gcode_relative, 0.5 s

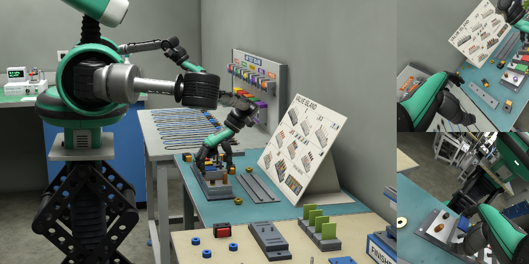R 386 -83 76, -1 1 -100, -100 -1 1, 66, tips 15 6 125, 24 87 125, 6 87 125, -10 42 56, -22 41 51. L 397 298 251, 1 0 -100, -93 37 -1, 80, tips 15 1 124, 24 -94 126, 6 -94 125, -10 -40 66, -22 -39 60. Base. Camera 78 -1557 582, 16 95 -25, 98 -17 -2

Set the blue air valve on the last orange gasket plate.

T1 G91 G1 X-0.3 Y0.1 Z2.2 A0.0 B0.0 C0.0 S74.1
T1 M100 (thumb) -0.2 -22.5 0.9
T1 M100 (index) 1.0 12.9 0.2
T1 M100 (middle) 0.0 12.6 1.0
T2 G91 G1 X-27.5 Y-28.3 Z-86.3 A0.2 B0.2 C-31.3 S46.2
T2 M100 (thumb) 0.1 -6.8 0.1
T2 M100 (index) 0.0 6.1 0.1
T2 M100 (middle) 0.0 6.5 0.0
T2 M100 (ring) 0.0 -0.1 1.0
T2 M100 (little) 0.8 0.0 0.0
